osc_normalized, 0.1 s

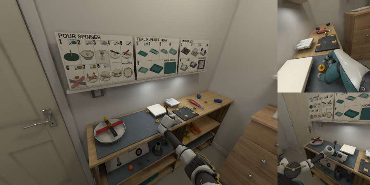R 485 -712 34, 71 -31 -63, -41 -91 -1, 25, tips 14 19 124, 15 74 126, 6 44 74, -10 40 66, -22 39 59. Base. Head -38 24. Camera 83 -62 618, 71 -55 -44, -61 -79 2

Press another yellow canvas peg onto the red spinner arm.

[0.008, -0.007, -0.016, 0.000, 0.000, 0.000, 0.48, 0.000, 0.000, 0.000, 0.000, 0.000, 0.000, 0.000, 0.000, 0.000, 0.000, 0.000, 0.000, 0.000, 0.000, 0.000, 0.000, 0.000, 0.000, 0.000, 0.000]
